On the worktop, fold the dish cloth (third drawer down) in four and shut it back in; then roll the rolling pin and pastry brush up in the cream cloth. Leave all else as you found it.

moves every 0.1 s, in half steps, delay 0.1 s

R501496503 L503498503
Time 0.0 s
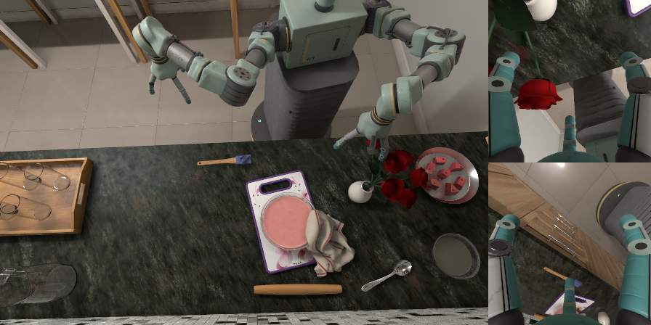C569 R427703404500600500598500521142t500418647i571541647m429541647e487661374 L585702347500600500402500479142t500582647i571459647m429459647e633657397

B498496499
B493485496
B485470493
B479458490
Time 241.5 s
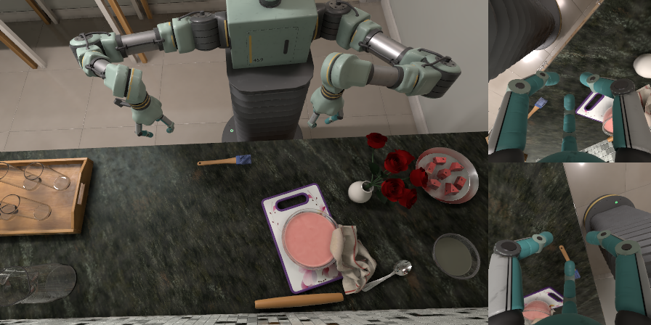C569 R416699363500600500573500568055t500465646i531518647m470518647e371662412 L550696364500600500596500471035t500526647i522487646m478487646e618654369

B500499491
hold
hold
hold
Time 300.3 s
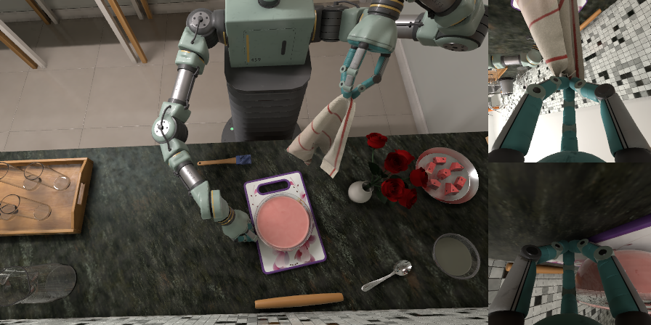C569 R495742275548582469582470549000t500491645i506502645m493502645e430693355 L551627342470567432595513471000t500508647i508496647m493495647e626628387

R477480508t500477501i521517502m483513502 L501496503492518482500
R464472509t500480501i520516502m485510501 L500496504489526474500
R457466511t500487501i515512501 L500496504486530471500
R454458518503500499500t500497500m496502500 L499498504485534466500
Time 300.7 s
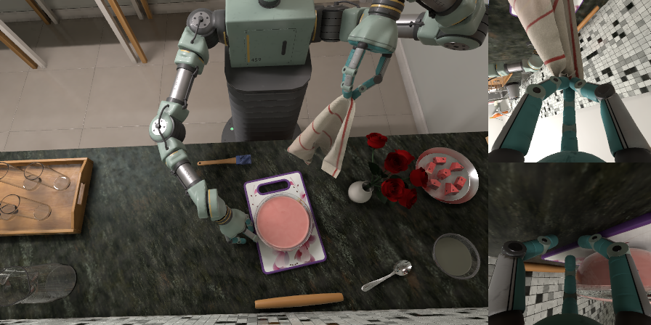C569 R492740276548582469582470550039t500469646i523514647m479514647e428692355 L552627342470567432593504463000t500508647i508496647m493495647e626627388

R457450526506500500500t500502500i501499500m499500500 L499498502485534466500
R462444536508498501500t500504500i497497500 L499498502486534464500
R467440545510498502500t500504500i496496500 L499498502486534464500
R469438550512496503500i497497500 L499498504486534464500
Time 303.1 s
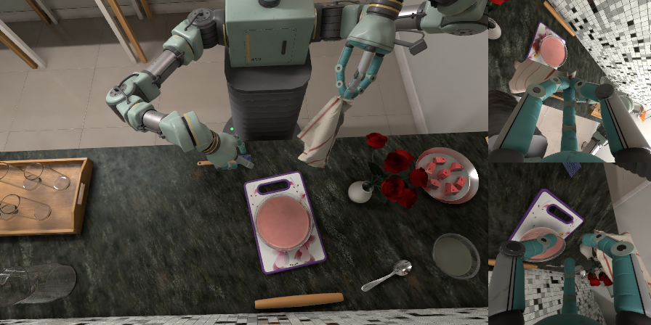C569 R489688326547588505580456540042t500471646i525515647m475514647e409661362 L551627342471569434482428433000t500508647i508496647m494495647e626622393

hold
hold
hold
hold
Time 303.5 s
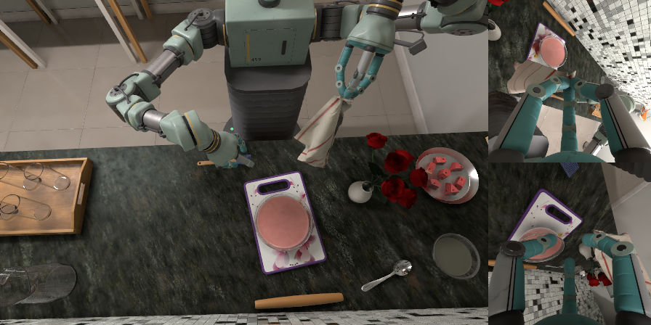C569 R489687327546588505580455540042t500471646i525515647m475514647e409661362 L550627342471569434481428433000t500508647i508496647m494495647e626622393

R501498503 L500498504
hold
hold
hold
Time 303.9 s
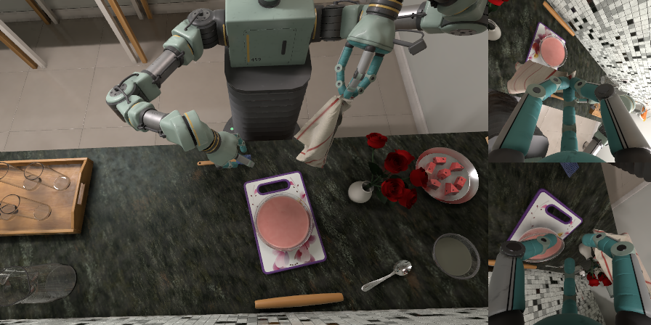C569 R489687327547588505580455540042t500471646i525515647m475514647e409661362 L550627342471569434481428433000t500508647i508496647m494495647e626622393

L501496503
hold
hold
hold
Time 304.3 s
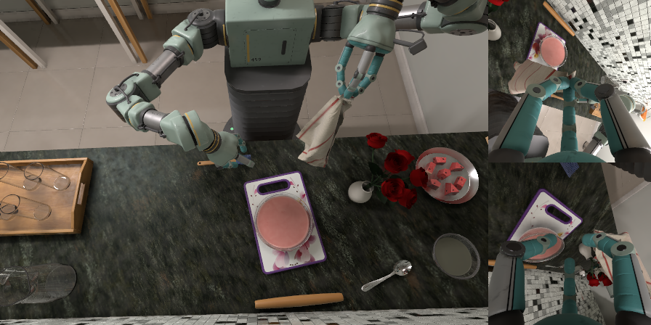C569 R489687327547588505580455540042t500471646i525515647m475514647e409661362 L551627342471569434481428433000t500508647i508496647m494495647e626622393

hold
hold
hold
hold
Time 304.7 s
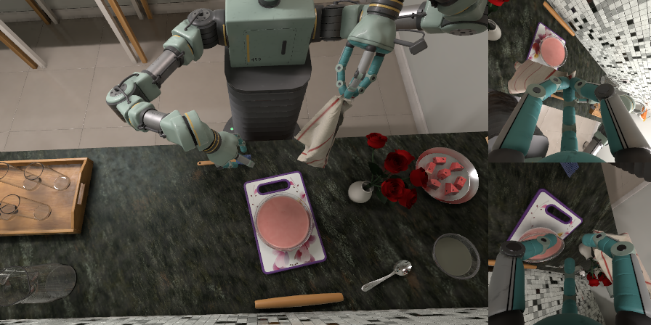C569 R489687327547588505580455540042t500471646i525515647m475514647e409661362 L551627342471569434481428433000t500508647i508496647m494495647e627622393

hold
hold
hold
hold
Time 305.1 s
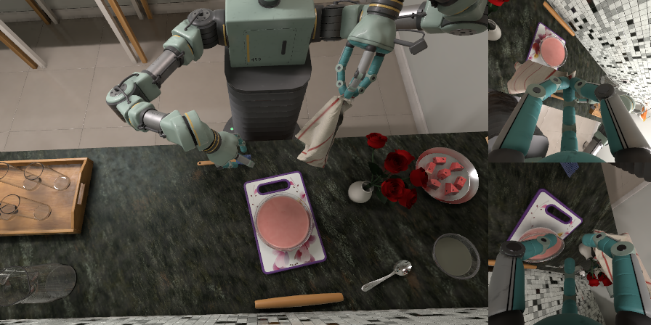C569 R489687327547588505580455540042t500471646i525515647m475514647e409661362 L551627342471569434481428433000t500508647i508496647m494495647e627622393

hold
hold
R506498511496498499500
R513500522492494499500
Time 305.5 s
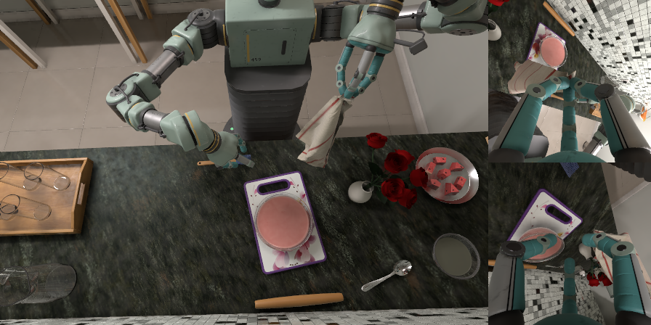C569 R489687327547588505580455540042t500471646i525515647m475514647e409661362 L551627342471569434481428433000t500508647i508496647m494495647e627622393

R528500543482484502500
R542502562473476502500
R559502586464468505500
R572504602457462505500 L500498504
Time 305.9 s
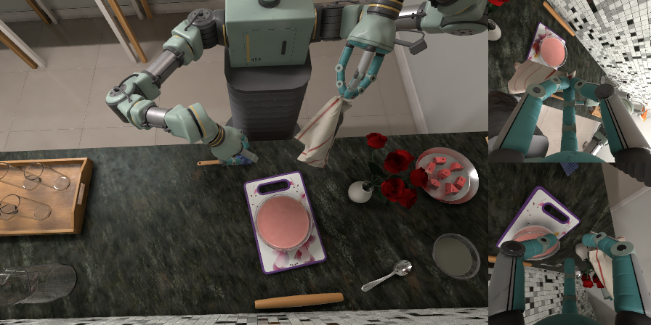C569 R492688331546589502578459548042t500471646i525515647m475514647e409662362 L551627342471569434481428433000t500508647i508496647m494495647e627622393

R578504606452458507500
R581504605452456507500
R583504593453454509500
R582502580454456512500
